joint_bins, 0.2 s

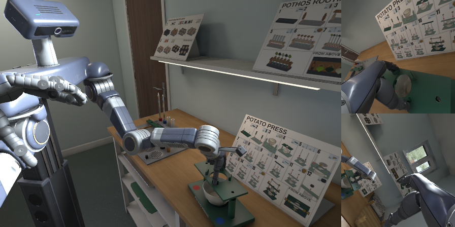R joints 81 70 -5 102 117 -102 -34, 321 -360 539, 67 23 -71, 36 73 58, 96, tips 15 -12 123, 21 106 124, 4 106 125, -13 107 122, -28 104 102. L joints -34 58 16 45 -52 -104 88, 597 69 147, -1 0 -100, -26 -97 0, 93, tips 15 5 124, 24 -103 125, 7 -102 125, -10 -43 56, -22 -42 51. Torso joints 708. Base. Camera 569 -629 675, -19 91 -37, 98 18 -6

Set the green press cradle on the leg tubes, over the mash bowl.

128 128 128 128 128 128 128 255 128 128 128 128 128 128 128 128 128 128 128 128 128 128 128 128 127 128 128 128 129 129 207 128 128 128 128 128 128 128 128 128 128 128 128 128 128 128 128 128 128 128
